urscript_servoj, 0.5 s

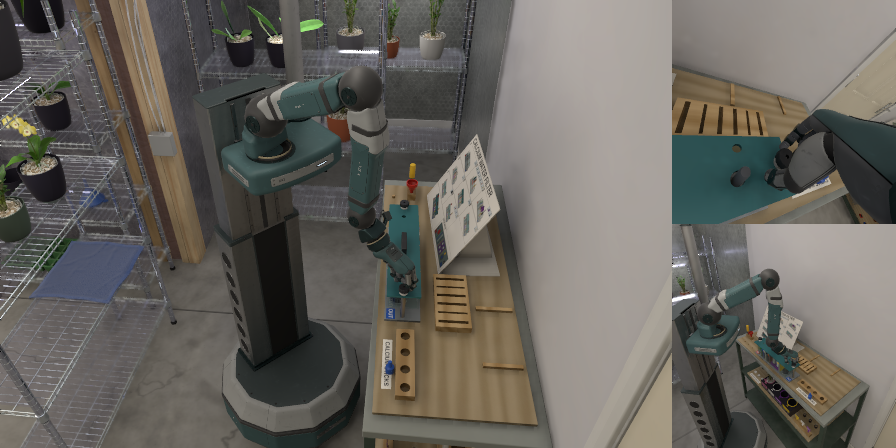R joints -17 57 129 -45 13, 465 146 142, 1 14 -99, 99 12 3, 20, tips 16 23 124, 16 74 126, 6 43 74. Torso joints 880. Base. Camera 1232 -624 1236, -63 45 -63, 60 80 -3
servoj([-0.2941, 0.9867, 2.2557, -0.7878, 0.2222])
rq_move(201)
set_thumb([0.016, 0.023, 0.124])
set_index([0.016, 0.074, 0.126])
set_middle([0.006, 0.043, 0.074])
set_torso([0.880])
set_base([0.000, 0.000, 0.0000])

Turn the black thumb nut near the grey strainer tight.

servoj([-0.2315, 0.9903, 2.2065, -0.7380, 0.2251])
rq_move(203)
set_thumb([0.015, 0.023, 0.124])
set_index([0.015, 0.070, 0.125])
set_middle([0.006, 0.044, 0.073])
set_base([0.000, 0.000, -0.0001])
